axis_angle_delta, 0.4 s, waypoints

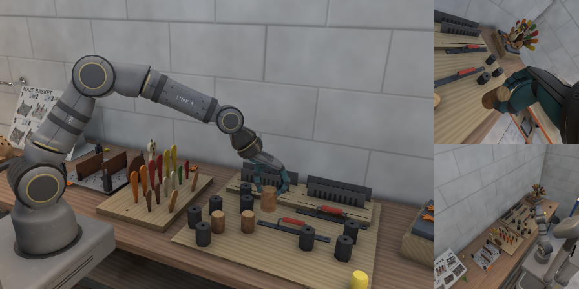R 372 -446 210, 0 -1 -100, 30 -95 1, 34, tips 13 15 105, 18 61 105, 3 62 105. Base. Camera -413 -654 657, 84 38 -38, 42 -91 1

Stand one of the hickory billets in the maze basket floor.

position: 1.3 8.4 6.5; rotation: -0.01 0.04 1.00 10.2; gripper: 1.9; thumb: 0.1 1.2 -0.2; index: 0.0 -0.9 -0.2; middle: 0.0 -0.5 -0.1
base: 0.0 0.0 0.0
